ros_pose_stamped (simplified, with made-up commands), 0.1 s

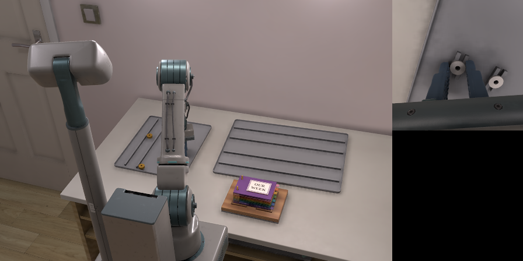R 547 165 24, -1 0 -100, -43 90 0, 22. Base. Camera -898 -452 1285, 75 28 -59, 31 -95 -6
pose: {position: {x: 0.5466, y: 0.1649, z: 0.0244}, orientation: {x: 0.220, y: -0.975, z: 0.001, w: 0.003}}
gripper: {position: 0.0219}
base: {forward: 0.0000, left: 0.0000, turn_left: 0.000}

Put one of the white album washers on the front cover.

pose: {position: {x: 0.5467, y: 0.1651, z: 0.0242}, orientation: {x: 0.220, y: -0.975, z: 0.001, w: 0.003}}
gripper: {position: 0.0189}
